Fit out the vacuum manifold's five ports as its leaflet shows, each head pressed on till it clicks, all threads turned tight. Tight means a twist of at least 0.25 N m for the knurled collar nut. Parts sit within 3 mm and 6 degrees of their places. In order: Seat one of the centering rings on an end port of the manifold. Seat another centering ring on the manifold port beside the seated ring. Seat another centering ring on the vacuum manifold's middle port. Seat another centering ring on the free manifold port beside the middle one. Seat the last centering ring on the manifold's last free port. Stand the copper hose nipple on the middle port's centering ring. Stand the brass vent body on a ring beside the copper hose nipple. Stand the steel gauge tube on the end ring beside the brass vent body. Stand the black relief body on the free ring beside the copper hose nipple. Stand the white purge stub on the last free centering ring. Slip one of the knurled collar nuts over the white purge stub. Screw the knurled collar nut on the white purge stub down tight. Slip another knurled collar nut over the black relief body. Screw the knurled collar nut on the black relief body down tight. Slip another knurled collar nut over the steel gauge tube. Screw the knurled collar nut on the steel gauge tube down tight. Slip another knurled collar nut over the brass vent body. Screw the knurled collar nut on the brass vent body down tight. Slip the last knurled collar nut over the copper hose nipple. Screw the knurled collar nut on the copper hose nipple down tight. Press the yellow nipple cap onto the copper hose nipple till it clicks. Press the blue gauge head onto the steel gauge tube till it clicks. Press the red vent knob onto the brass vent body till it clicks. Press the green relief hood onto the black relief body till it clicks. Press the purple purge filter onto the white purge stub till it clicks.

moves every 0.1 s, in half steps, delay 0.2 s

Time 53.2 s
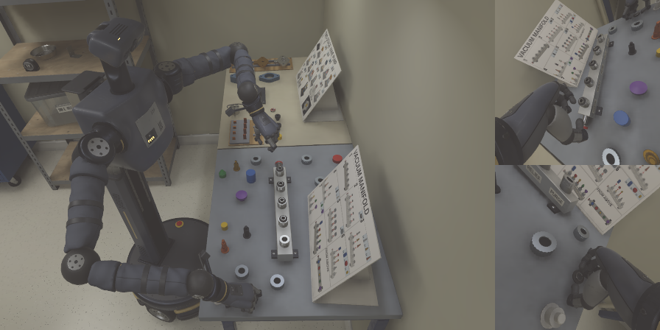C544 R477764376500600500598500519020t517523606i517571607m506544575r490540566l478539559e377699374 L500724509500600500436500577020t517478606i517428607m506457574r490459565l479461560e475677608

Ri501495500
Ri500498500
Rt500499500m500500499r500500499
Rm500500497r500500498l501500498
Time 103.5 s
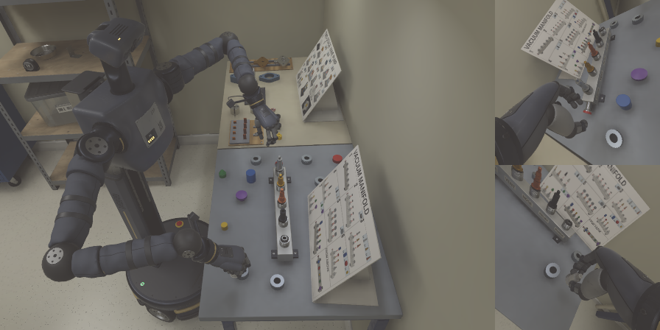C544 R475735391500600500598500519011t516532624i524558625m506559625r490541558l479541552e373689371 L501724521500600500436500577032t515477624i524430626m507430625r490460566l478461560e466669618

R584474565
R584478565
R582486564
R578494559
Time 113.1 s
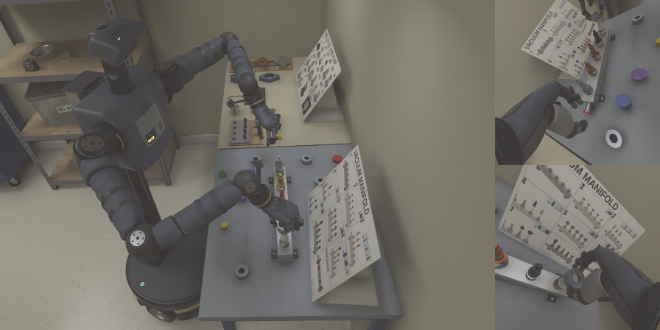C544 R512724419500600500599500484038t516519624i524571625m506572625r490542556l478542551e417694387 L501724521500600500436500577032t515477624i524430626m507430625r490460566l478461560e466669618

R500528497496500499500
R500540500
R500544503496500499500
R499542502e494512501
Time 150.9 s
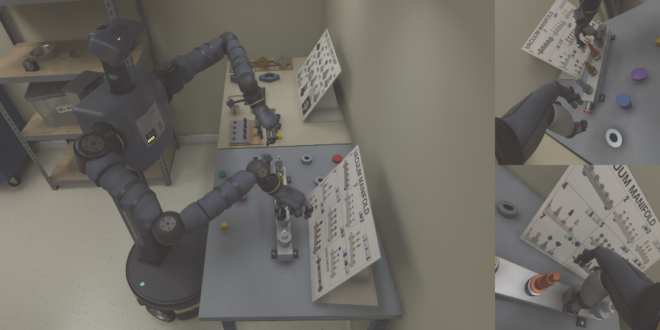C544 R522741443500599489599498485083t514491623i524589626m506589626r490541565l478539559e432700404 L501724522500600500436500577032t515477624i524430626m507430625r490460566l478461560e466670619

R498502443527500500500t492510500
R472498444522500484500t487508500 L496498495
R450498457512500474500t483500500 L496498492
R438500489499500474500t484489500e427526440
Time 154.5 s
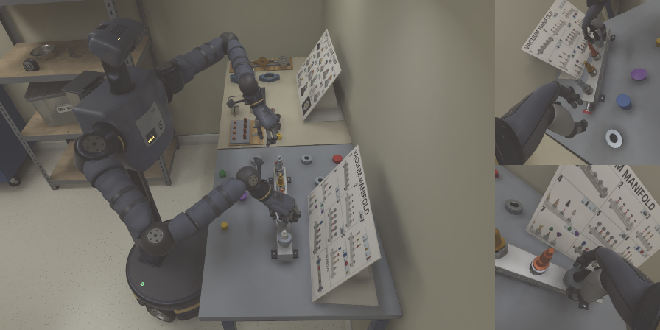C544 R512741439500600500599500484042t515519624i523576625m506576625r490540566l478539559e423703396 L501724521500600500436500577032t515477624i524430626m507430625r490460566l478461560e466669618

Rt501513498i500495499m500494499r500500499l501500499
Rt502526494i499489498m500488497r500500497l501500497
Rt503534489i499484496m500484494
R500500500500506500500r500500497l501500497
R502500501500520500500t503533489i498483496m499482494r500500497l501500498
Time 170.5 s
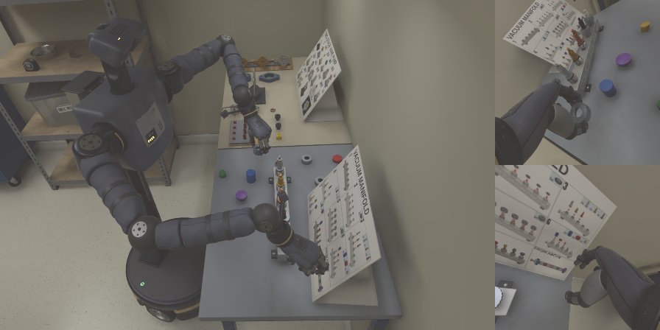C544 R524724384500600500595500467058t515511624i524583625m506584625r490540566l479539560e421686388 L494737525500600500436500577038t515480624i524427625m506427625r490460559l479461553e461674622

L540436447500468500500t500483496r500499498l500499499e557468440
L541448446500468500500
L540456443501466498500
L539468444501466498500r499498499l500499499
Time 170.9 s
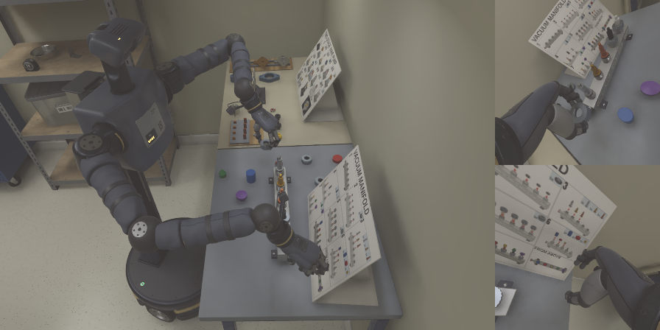C544 R524724384500600500595500467058t515511624i524583625m506584625r490540566l479539560e421686388 L502722514499600500420500560038t515480624i524427625m506427625r490459557l478459552e473669612

L540482447500470500500
L532496457500474500500
L523510470501482498500
L512516484500490497500
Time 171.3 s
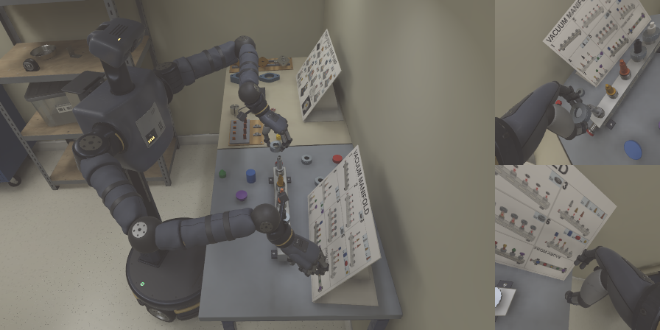C544 R524724384500600500595500467058t515511624i524583625m506584625r490540566l479539560e421686388 L511716502499600500408499539038t515480624i524427625m506427625r490457556l478458551e483664595

L505510494498496499500
L500502500500498500500
L499498502
hold
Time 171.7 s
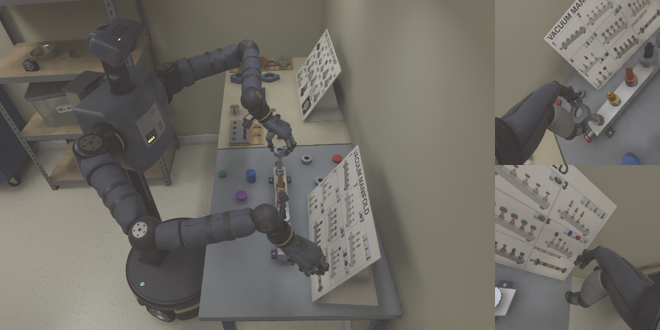C544 R524724384500600500595500467058t515511624i524583625m506584625r490540566l479539560e421686388 L513719499500600500406500533038t515480624i524427625m506427625r489457556l478458551e487665589

L498506499
L497522500
L497536500
L499544502e501514498
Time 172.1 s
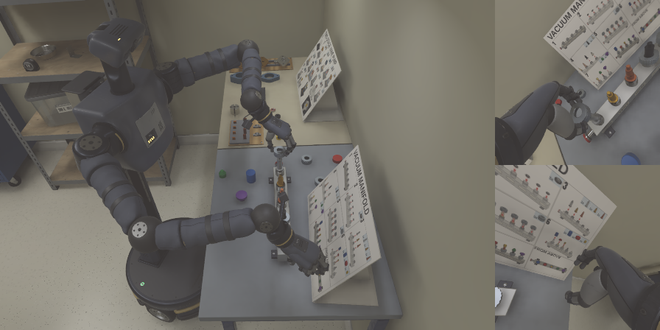C544 R524724384500600500595500467058t515511624i524583625m506584625r490540566l479539560e421686388 L513720499500600500405500533038t515480624i524427625m506427625r489457556l478458551e487665588

Re497494498 L500546500
L500546500
L500546500
L499544502
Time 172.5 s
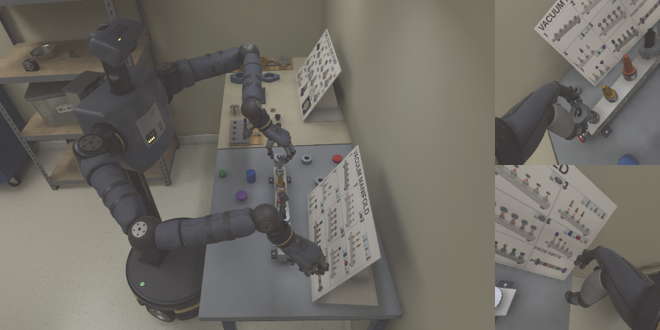C544 R524724384500600500595500467058t515511624i524583625m506584625r490540566l479539560e421686388 L513729499500600500405500533038t515480624i524427625m506427625r489457556l478458551e487669588

L500536500
L500526500
L500516500498506499500
L498506499498518499500
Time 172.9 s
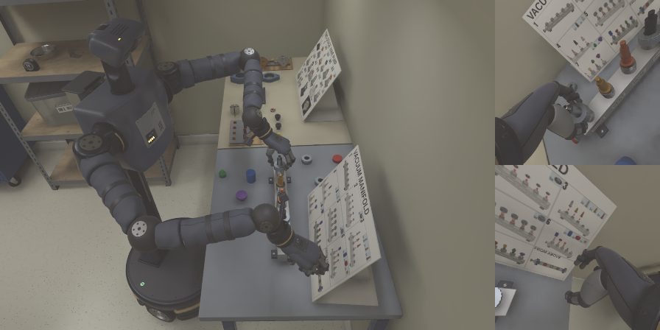C544 R524724384500600500595500467058t515511624i524583625m506584625r490540566l479539560e421686388 L513738499500600500405500533038t514480624i524427625m506427625r489457556l478458551e487674587

L499500502500528500500
L499500502500532500500
L499500502500532500500
L499500502500532500500e492488517
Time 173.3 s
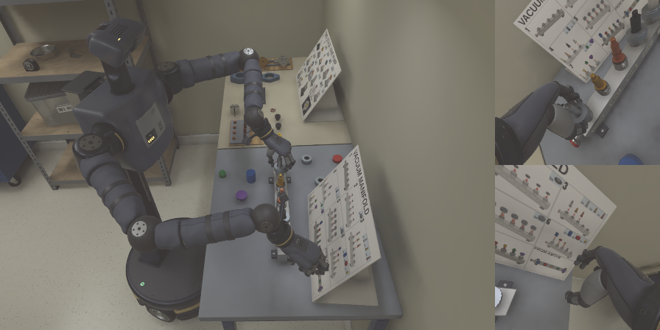C544 R524724384500600500595500467058t515511624i524583625m506584625r490540566l479539560e421686388 L513739499500600500411500546038t515480624i524427625m506427625r489457556l478458551e486675589

L500500500500524500500
hold
hold
hold
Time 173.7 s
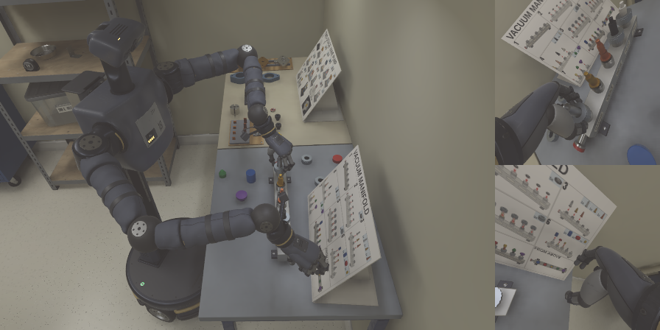C544 R524724384500600500595500467058t515511624i524583625m506584625r490540566l479539560e421686388 L513739499500600500422500563038t515480624i524427625m506427625r489457556l478458551e485673593

Lt500491498i499505499m501504499
Lt500499500i500499500m500500501
Lt500501500i500498500m500498500
Lt500502500i500497500m500497500
Lt500503500i500497500m500496499
Lt500508500i500493500m500493500r500501502l500501501
Lt500513500i500487500m500488500r501504503l501503503
Lr500501505l501501503
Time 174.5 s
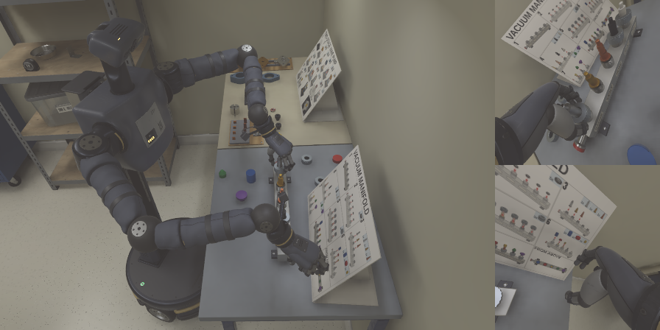C544 R524724384500600500595500467058t515511624i524583625m506584625r490540566l479539560e421686388 L513739499500600500422500563044t515483624i524424625m506423625r489457556l478458551e485673593

Lm500493500r500501504l500500505
Lr500499505l501501505
Lr500501505
Ll501501503
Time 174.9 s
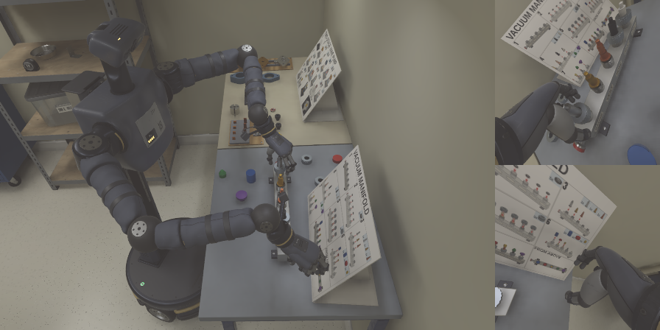C544 R524724384500600500595500467058t515511624i524583625m506584625r490540566l479539560e421686388 L513739499500600500422500563068t515495624i524411625m506412625r490459560l478460555e485673593

L503498490499500492500r500500502
L510496467497500480500r500500501
L519496472492502484500
L532498504483502500500
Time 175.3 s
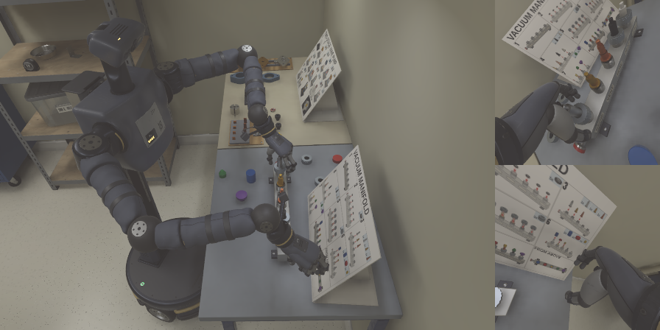C544 R524724384500600500595500467058t515511624i524583625m506584625r490540566l479539560e421686388 L513739498503600500422502563070t515496624i524411625m506411625r490460565l479461559e485673592

L544502525482500517500
L555508516492500527500t496494501
L558510489505502524500t494491501
R505506496500500500500 L546510459517502518500t497488501e532478427
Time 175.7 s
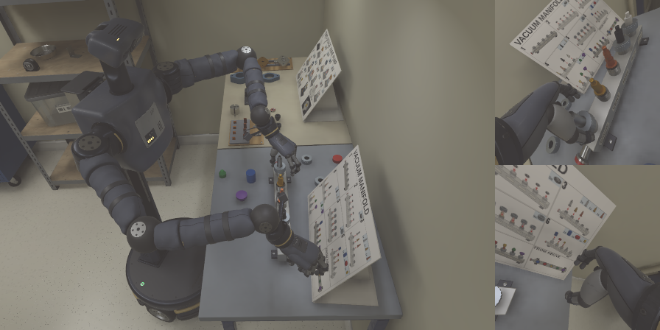C544 R523724384500600500595500467058t515511624i524583625m506584625r490540566l479539560e421686388 L518739497503600491422508563077t519503624i524411625m506411625r490460566l479461559e484675594

L514506445526502509500t502487501e532476411
L484502445526500495500t506489501e525482416
L462498461520500480500t509495501e514482445
L446494485510500473500t511502501e504488485
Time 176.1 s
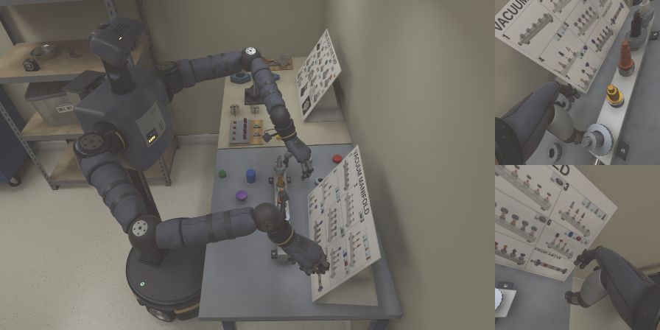C544 R524724384500600500595500467058t515511624i524583625m506584625r490540566l479539560e421686388 L527742492489599502423490563068t507494624i524411625m506410625r490460566l479461559e489671582

L449492512495500474500t509507500e494502525
L459492534481500478500t505512500e484512565
L480496550474500491500t501515500e474518585
R502498504 L507500558474500505500t495515499e468516589
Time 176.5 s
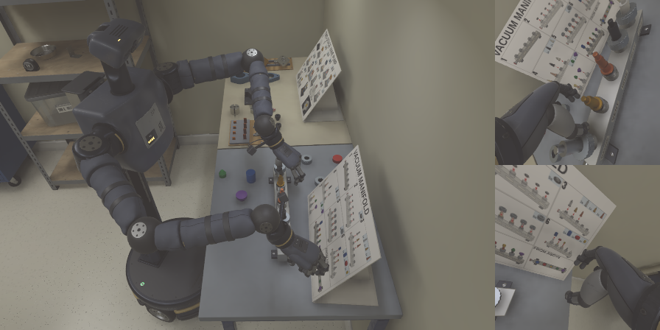C544 R524724383500600500595500467058t515511624i524583625m506584625r490540566l479539560e421686387 L519740487506599509423499563057t519482625i524411625m506410625r490460566l479461559e491669577

L530506547480502517500t492512499e475506564
L551506526489502524500t488505499
R501504498 L555508496502502527500t490498500
L548508469514502521500t490493500
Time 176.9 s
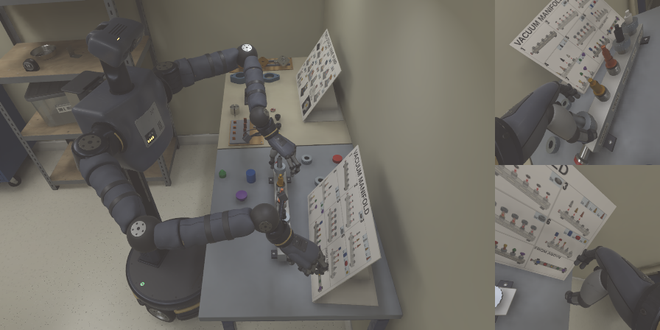C544 R524724384500600500595500467058t515511624i524583625m506584625r490540566l479539560e421685388 L518740496505599491422509563077t525503623i524411625m506410625r490460566l479461559e485671593

L523508450522502511500t496491501
L495504444527502498500t502491501e525478414
L469498454524500485500t508493501e516476432
L449494472514500475500t513496502e506482465
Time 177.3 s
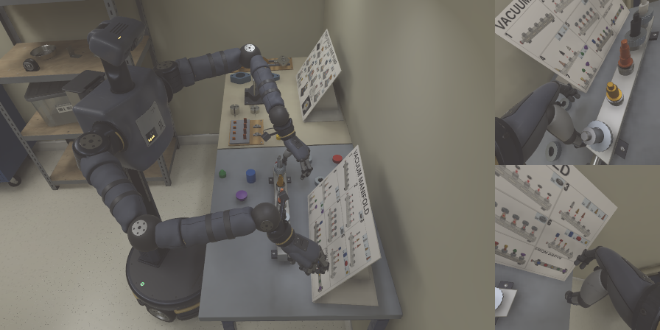C544 R524724384500600500595500468058t515511624i524583625m506584625r490540566l479539560e421685388 L527742493490599500423492563075t505501623i524411625m506410625r490460566l479461559e489668582

L441492498500498473500t515504502e498492506
L448494529485498476500t514512501
L470496550475500486500t507516500
L497498558472500501500t500517500
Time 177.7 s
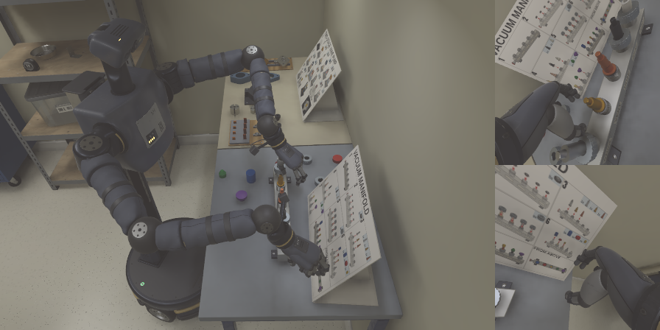C544 R524725383500600500595500467058t515511624i524583625m506584625r490540566l479539560e421686387 L520740486505599510423498564056t514482624i524411625m506410625r490460566l479461559e491664574

R504498505 L524504551478500513500t495514499
L545508534488502523500t491507499e485486534
L552510504498502526500t493500500
R501504496 L549508474509500524500t491495501
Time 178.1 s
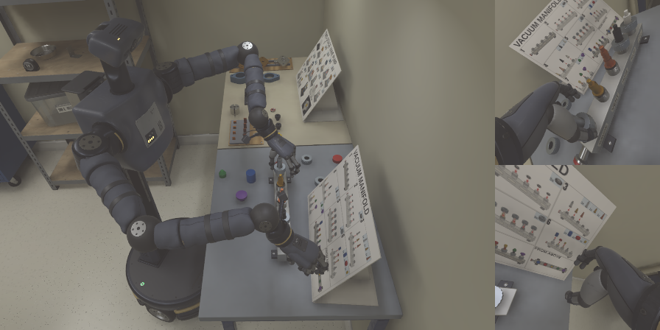C544 R524724384500600500595500467058t515511624i524583625m506584625r490540566l479539560e421686388 L518740496506599492423510562077t526503624i524411625m506410625r490460566l479461559e486668591

L532506454521502516500t494491501
R501504496 L506504442528502503500t500488501
L477500448526500489500t507489501e516474422
R494500495 L453496462517500478500t513493502e507474450
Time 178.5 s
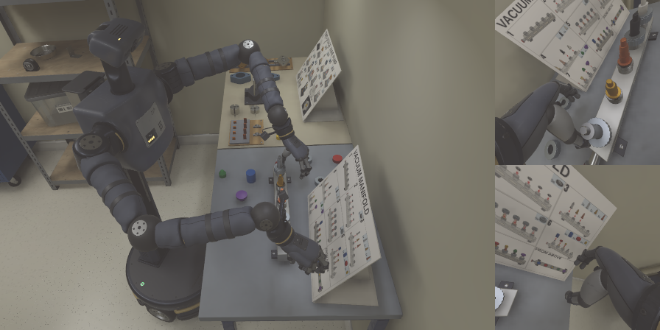C544 R524724385500600500595500468058t515511624i524583625m506584625r490540566l479539560e421686388 L526742494490599499423493563079t507504623i524411625m506410625r490460566l479461559e489663582

R494496501 L443492490503500472500t517499502e499484494
L444494521489498474500t516509501
L463496542478498483500t510514500
L490498557471500496500t503517500
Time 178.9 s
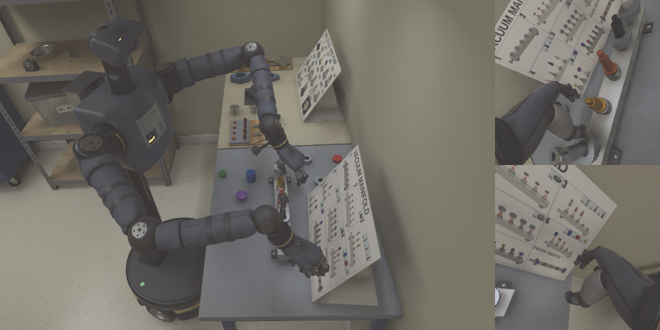C544 R524725383500600500595500467058t515511624i524583625m506584625r490540566l479539560e421686387 L521741486503599511423496564056t512482624i524411625m506410625r490460566l479461559e491658571

R504498505 L516500555476500509500t497513500
L537506540483500522500t495510500e482494544
R501502498 L542504527496502519500t493502500e493478510
R499504494 L530502527514500505500t492497500e499480494
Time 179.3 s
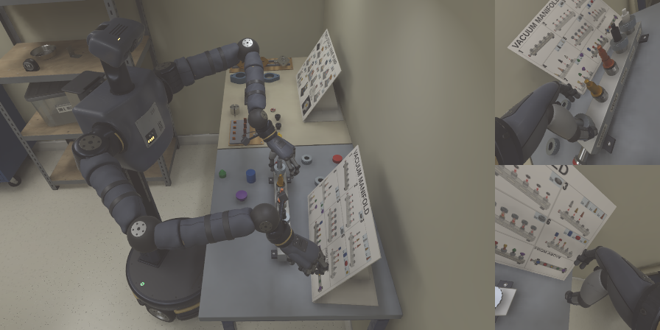C544 R524724384500600500595500467058t515511624i524583625m506584625r490540566l479539560e421686388 L517740495508599493423510563074t528500624i524411625m506410625r490460566l479461559e487663588

L494500515520500500500t490493501e502498494
L446498495513500500500t492494500
L437494488t496495500
L465496494
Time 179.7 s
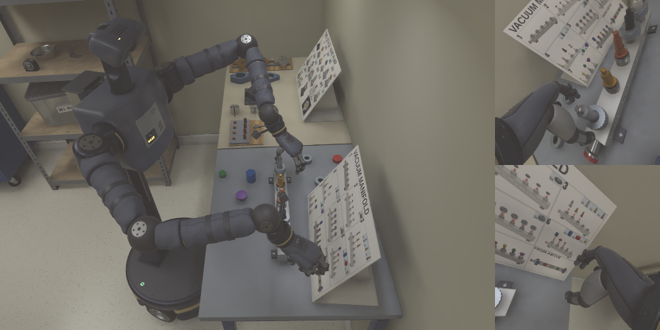C544 R524724384500600500595500467058t515511624i524583625m506584625r490540566l479539560e421686387 L521741501500600499422501563075t519501624i524411625m506410625r490460566l479461559e486660589

L491498498
hold
hold
L500500500t500493500i500506500m500505500
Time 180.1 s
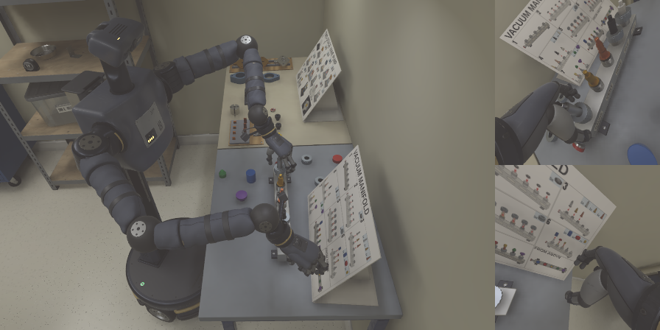C544 R524724384500600500595500467058t515511624i524583625m506584625r490540566l479539560e421686387 L513740499500600500422500563071t515496624i524411625m506410625r490460566l479461559e486661589

R499498502
Lt500493500i500506500m500505500
Lt500494500i500505500m501505500
Li500505500m501505500
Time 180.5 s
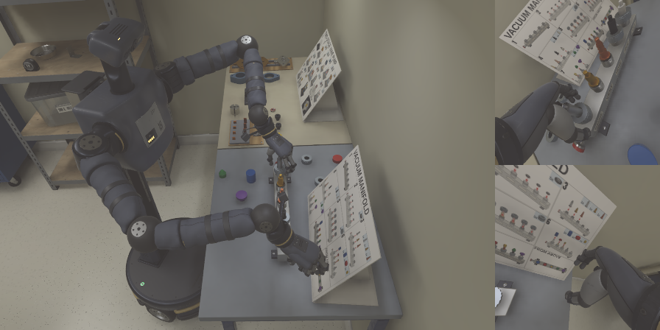C544 R524724384500600500595500467058t515511624i524583625m506584625r490540566l479539560e421686387 L513740499500600500422500563061t515491624i524415625m506414625r490460566l479461559e486661589

Lt500496500i500505500m500505500
Lt500496500i500505500m500505500
Lt500496500i500505500m500505500
Lt500496500i500505500m500505500
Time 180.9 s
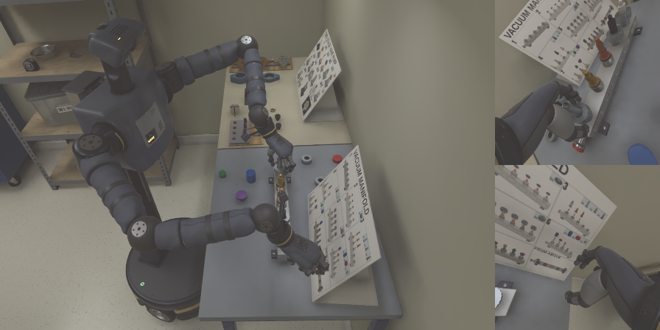C544 R524724384500600500595500467058t515511624i524583625m506584625r490540566l479539560e421686388 L513741499500600500422500563050t515486624i524421625m507420625r490460566l479461559e486661589

Lt500497500i500505500m500505500
Lt500501500i500499500m500505500
Lt500500501i500501500m500501500
Lt501487498i499507499m500505498r500500499l500500499
Lt502474494i499514497m499511496r500500497l500500497
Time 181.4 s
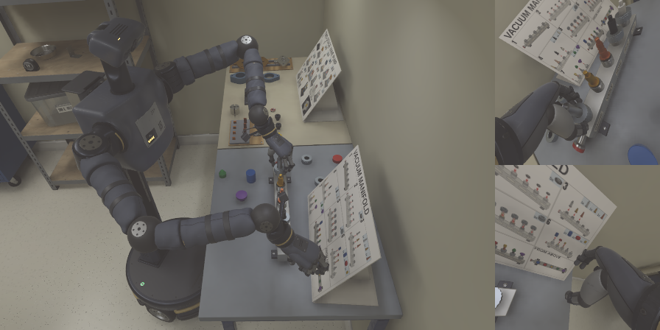C544 R524724384500600500595500467058t515511624i524583625m506584625r490540566l479539560e421686388 L513740499500600500422500563041t515483624i524426625m506426626r490460566l479461559e486661589

Lt503466489i498517495m499516494l501500497
Lt503468490r500500497
L500500500500508500500t504467489i498518495m500517494r500500497l501499497
L500498500500520500500t504467490
L500498500500530500500r500500497l500500498
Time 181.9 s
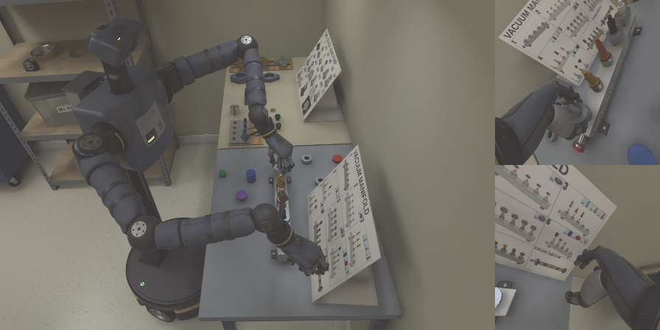C544 R524724384500600500595500467058t515511624i524583625m506584625r490540566l479539560e421686388 L513741499500600500423500564037t515479624i524428625m506427625r490460562l479461556e486661589

L498500499498534499500r500499497l500500498
L498500499498536499500e496502509
L498498499500538500500t500467489m500516495r500499498l500499498
L498498499500538500500
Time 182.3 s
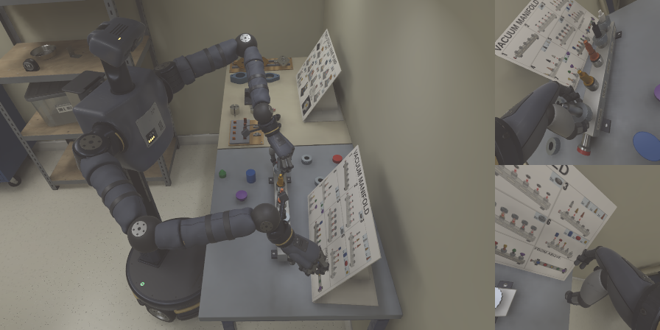C544 R524724384500600500595500467058t515511624i524583625m506584625r490540566l479539560e421686388 L513741499500600500439500579036t518480624i524428625m506428625r490460559l479460553e485660591

L498500499498538499500e499512504
L498498499498538499500t498467489m500515495r500499499l500499499e499528512
L497498500500538500500
L496500499500538500500t495467489l500499499
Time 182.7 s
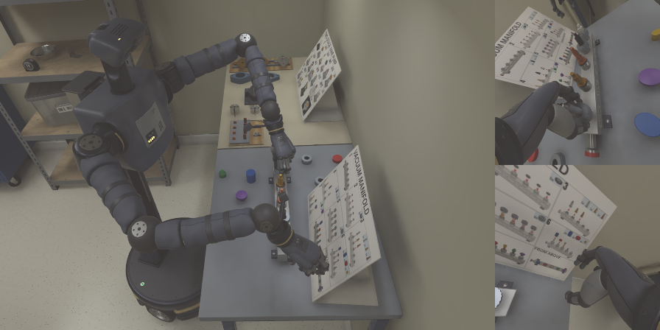C544 R524724384500600500595500467058t515511624i524583625m506584625r490540566l479539560e421686388 L513741499500600500463500593036t519480624i524428625m505429625r490459557l479459552e485660592

L496500499500534500500r499499499
L496498499500524500500
L496498499500514500500t493467489
hold
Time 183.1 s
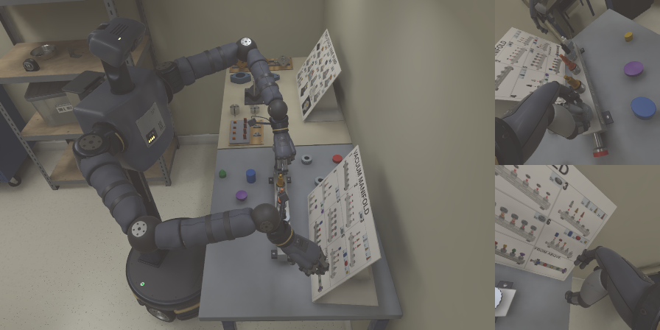C544 R524724384500600500595500467058t515511624i524583625m506584625r490540566l479539560e421686388 L514741499500600500486500599036t520479624i524428625m505430625r490458556l478458551e485665593

Lt492467489r500499500
hold
Lt495483496i499509498m501507498
Lt501500500i500500501m500501500r500501500
L496498499500502500500t500501500i500499500m500499500
L497500500t500502500i500497500m500498500
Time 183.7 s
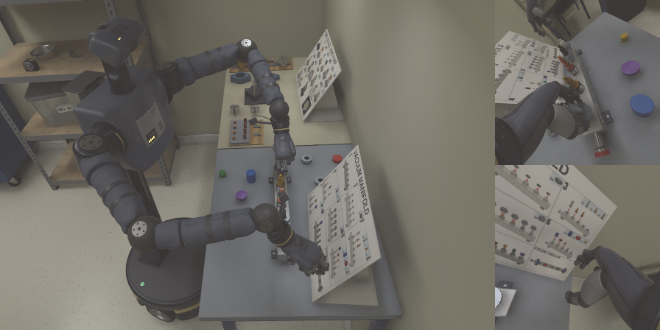C544 R524724384500600500595500467058t515511624i524583625m506584625r490540566l479539560e421686388 L513741499500600500489500599037t520480624i524427625m505429625r490457556l478458551e485666592

Lt499503500i500496500m500497500
Lt500503500i500496500m500497500
Li500499500m500497500
Lt499502500r500501502l500501501
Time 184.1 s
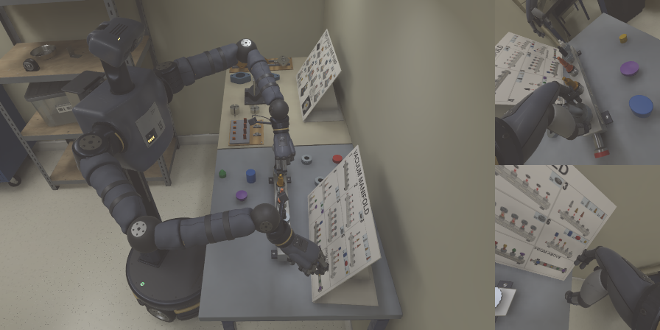C544 R524724384500600500595500467058t515511624i524583625m506584625r490540566l479539560e421686388 L513741499500600500490500599044t520484624i524424625m504426626r490458556l478458551e485666592

Lt497500500m501498500r500503503l501502505
Lt496499500r500501506l500501504
Lt496499500m501499500l501502504
Lm501500500r500501503l501501504
Lt499499500r500500502l501501504
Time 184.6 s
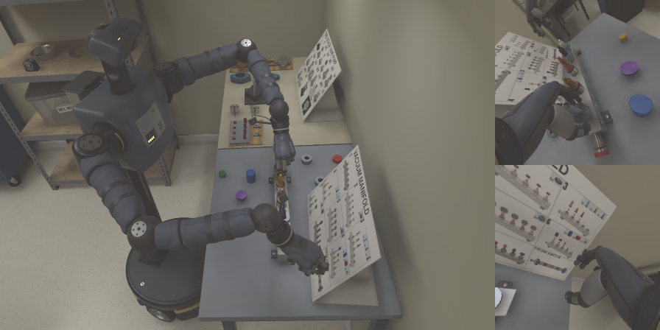C544 R524724384500600500595500467058t515511624i524583625m506584625r490540566l479539560e421686388 L513741499500600500490500599047t518485625i524423625m505423626r490460560l478460554e485666592

Lt499495500i500505500m501505500r500500504l500500503
hold
Lt499495500i500505500m500506500
Lt500499500i500501500m500501500
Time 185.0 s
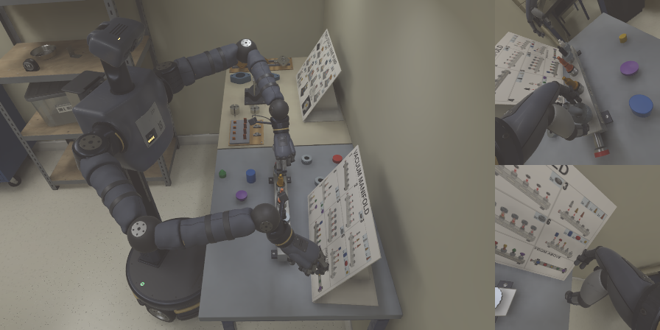C544 R524724384500600500595500467058t515511624i524583625m506584625r490540566l479539560e421686388 L513741499500600500490500599044t516483625i524424625m506424626r490460564l479461559e485666592

Lt501486498i499506499m500507498r500500499l501500499
Lt502473493i499512497m499512495r500500497l501500497
Lt503465489i498517496m499516494
Lm499516494r500500497l501500497
L500498500500506500500t503466488i498518495m500518494r500500497l501499497
